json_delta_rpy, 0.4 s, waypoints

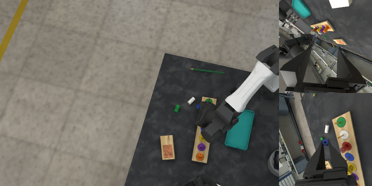R 326 -176 86, 56 -40 -72, -75 12 -65, 15. L 302 141 120, 16 -85 -50, 79 42 -45, 75. Camera 342 571 1801, 13 -40 -91, -98 -17 -7

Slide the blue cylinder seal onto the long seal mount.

{"right": {"position": {"x": -8.7, "y": 32.2, "z": 8.0}, "rotation": {"roll": -12.9, "pitch": 12.0, "yaw": 16.9}, "grip": 0.07}, "left": {"position": {"x": -0.1, "y": -0.1, "z": -0.2}}}
